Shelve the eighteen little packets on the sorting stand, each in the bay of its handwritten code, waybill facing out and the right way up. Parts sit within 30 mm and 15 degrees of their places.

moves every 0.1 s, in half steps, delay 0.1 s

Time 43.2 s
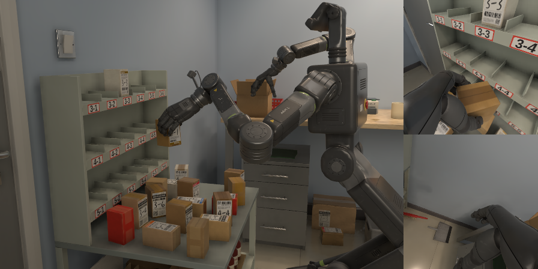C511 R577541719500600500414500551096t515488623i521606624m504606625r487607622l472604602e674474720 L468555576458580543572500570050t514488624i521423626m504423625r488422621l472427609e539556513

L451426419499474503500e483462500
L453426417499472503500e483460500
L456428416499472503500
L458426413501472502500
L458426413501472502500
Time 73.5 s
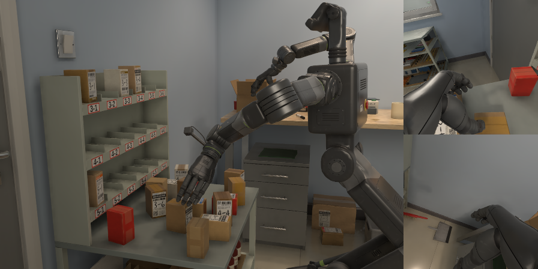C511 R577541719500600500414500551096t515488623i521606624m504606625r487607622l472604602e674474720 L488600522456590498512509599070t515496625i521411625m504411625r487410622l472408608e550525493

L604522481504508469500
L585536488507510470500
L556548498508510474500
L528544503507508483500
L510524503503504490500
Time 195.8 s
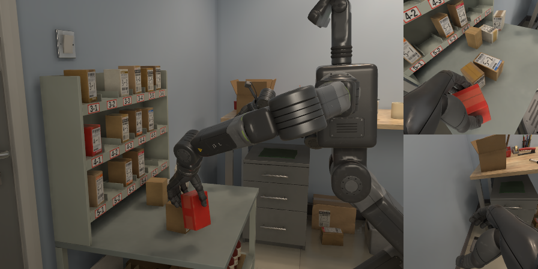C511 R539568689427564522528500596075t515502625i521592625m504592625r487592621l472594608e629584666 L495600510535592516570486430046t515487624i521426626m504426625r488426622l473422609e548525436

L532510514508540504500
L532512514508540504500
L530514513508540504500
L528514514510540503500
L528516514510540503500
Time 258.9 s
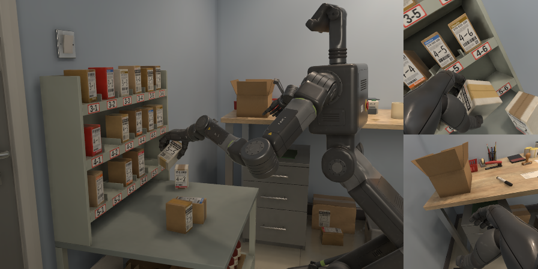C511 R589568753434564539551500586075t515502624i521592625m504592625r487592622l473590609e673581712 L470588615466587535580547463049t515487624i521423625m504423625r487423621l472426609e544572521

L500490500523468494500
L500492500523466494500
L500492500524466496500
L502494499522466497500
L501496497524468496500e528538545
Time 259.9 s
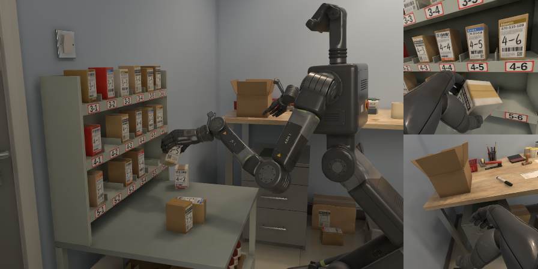C511 R589568753434564539551500586075t515502624i521592625m504592625r487592622l473590609e673581712 L469585615449574544586542529049t515487624i521423625m504423625r487423621l472426609e559594544

L502504499523468500500
L502506499525466500500
L500506500525468500500e523514555
L498506501524468502500e509504539
L496506501524468502500e489496523
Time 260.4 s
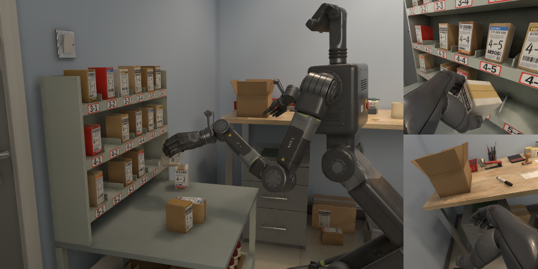C511 R589568753434564539551500586075t515502624i521592625m504592625r487592622l473590609e673581712 L469587615436564543572530562049t514487624i520423625m504423625r487423621l472426609e566599558

L496506499526466502500t501484498i500508499e477490514
L494508500526466502500e473488514
L492506503526468502500e477488525
L491508503524468502500e478490529
L491506505524468502500e477488531
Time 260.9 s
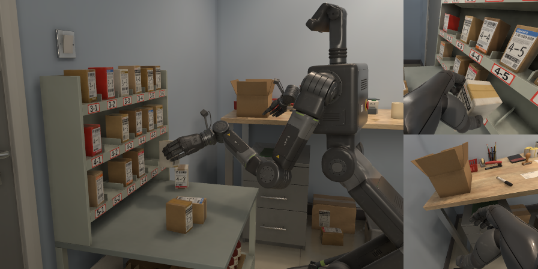C511 R589568753434564539551500586075t515502624i521592625m504592625r487592622l473590609e673580712 L467588615424554535550515585049t515487624i521423625m504423625r487423621l472426609e562597563

L489504504522470503500e473484526
L491504503518476502500e474484517
L494502500513484500500e480488509
L497500499
L499498498
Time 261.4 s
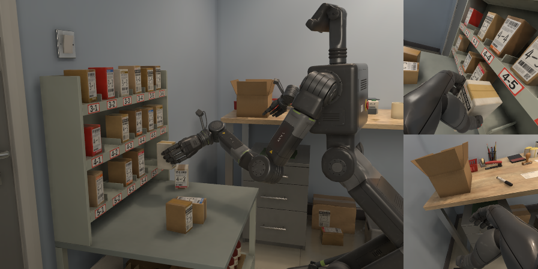C511 R589568753434564539551500586075t515502624i521592625m504592625r487592622l473590609e673581712 L465590616416547526529501596049t515487624i521423625m504423625r487423621l472426609e556594569

hold
hold
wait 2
L499498496
L499498496501500502500
hold
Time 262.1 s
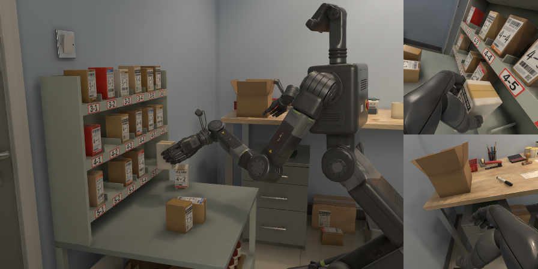C511 R589568753434564539551500586075t515502624i521592625m504592625r487592622l473590609e673581712 L464590616416547526529500596049t515487624i521423625m504423625r487423621l472426609e556594569

hold
L475500507
L448502514497500499500
L431500520
L429500520
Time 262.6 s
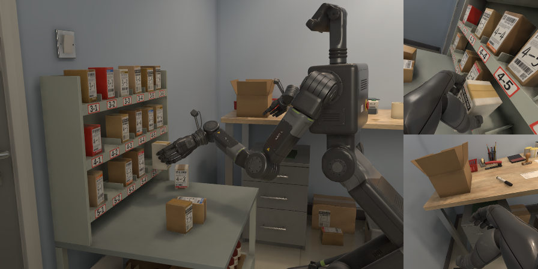C511 R589568753434564539551500586075t515502624i521592625m504592625r487592622l473590609e673580712 L458590618416547525529501596049t515487624i521423625m504423625r487423621l472426609e553592571

L436498518e461466528
L444498515
L455500511
L465502508
L480506503
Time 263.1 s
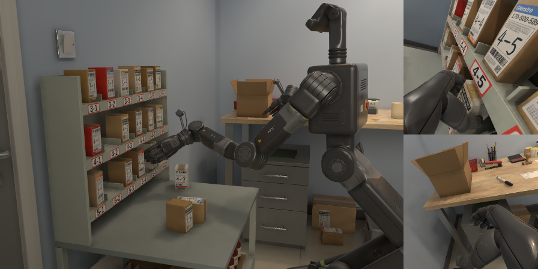C511 R589568753434564539551500586075t515502624i521592625m504592625r487592622l473590609e673581712 L443591622416547525529501596049t515487624i521423625m504423625r487423621l472426609e545584579

L490510501
hold
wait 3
Lt500492500i500504500m500502500r500501500l499500500
Lt499500500i499500500m500501500r499500500l499500500
L501498497t500501500i500499500m500499500r500499500l500499500
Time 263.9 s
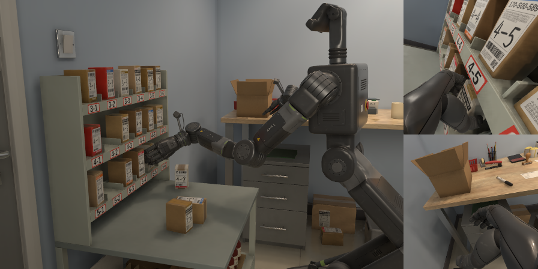C511 R589568753434564539551500586075t515502624i521592625m504592625r487592622l473590609e673581712 L441592623416547525529501596051t515488625i520422625m504422625r487422621l471426609e543582580

Lt500501500i500498500m500498500r500498500l501498500
L499498498t500501500i500498500m500497500r500497500l501497500
Lt500502500i500497500m500497500r500497500l500496500
Lt500508500i500492500m500492500r500491500l500488500
L503496497t500509500i500489500m500489500r500488500l501486499
L523498492
L545502484t500503500
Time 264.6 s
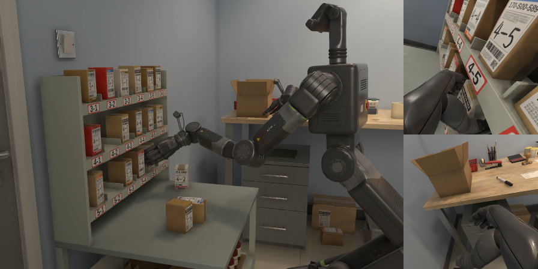C511 R589568753434564539551500586075t515502624i521592625m504592625r487592622l473590609e673581712 L442592623416548525529501596070t515497625i521411626m504411625r487411622l473411609e543582580

L570502476500502500500l500499500
L584500469500506500500e547546440
L586502466497516499500e547544422
L572504469497526499500l499499500e544534413
L545506483497534499500l499498500e530520420
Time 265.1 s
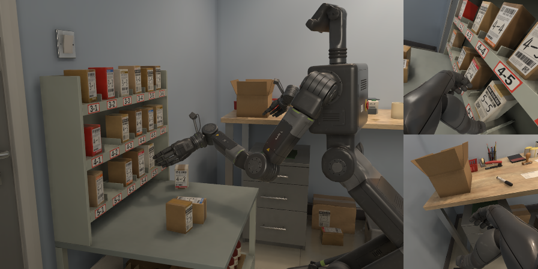C511 R589568753434564539551500586075t515502624i521592625m504592625r487592622l473590609e673581712 L460593617418548531536502593075t515499625i521409625m504409625r487408621l473409608e553592569

L520506497497538497500e512506430
L507506508495538498500l500499500e500496439
L506504511495538498500
L510504511497540497500
L513504508497540497500
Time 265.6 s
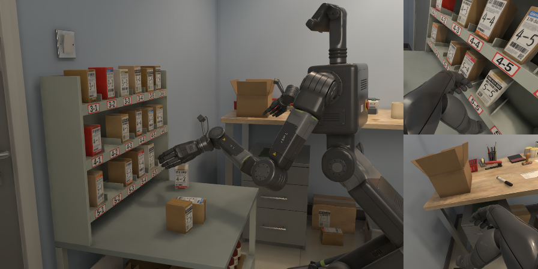C511 R589568753434564539551500586075t515502624i521592625m504592625r487592622l473590609e673580712 L465595618433552553564504577075t515499625i521409625m504409625r487408621l472407608e557594551

L515504507497540497500
L515502507497540497500
L513502508496540495500e482468441
L511502509496538495500e476464443
L510502509496538495500e473460446
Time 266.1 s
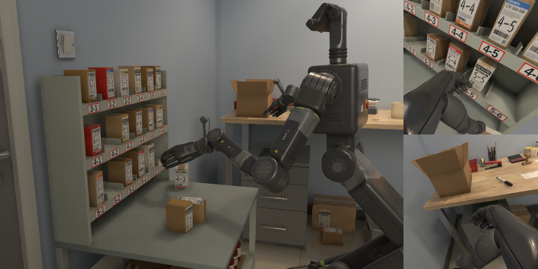C511 R589568753434564539551500586075t515502624i521592625m504592625r487592622l473590609e673580712 L470596621456555571586503551075t515499625i521409625m504409625r487408621l472407608e555589537

L510504511497540497500e473456452
L510502511497540497500e472452455
L511506509497538497500e469450460
L511506509497538497500e469448464
L511508509497536497500
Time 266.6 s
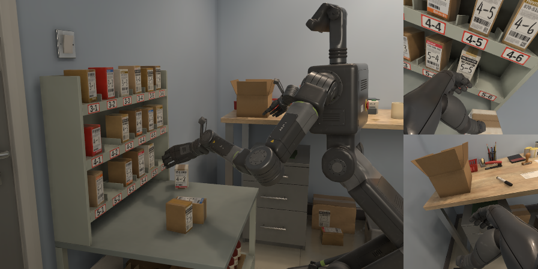C511 R589568753434564539551500586075t515502624i521592625m504592625r487592622l473590609e673581712 L474598624483558579598501520075t515499625i521409625m504409625r487408621l472407608e548578525

L511506507497532497500
L510506505497524499500
L505502502500514500500
hold
hold
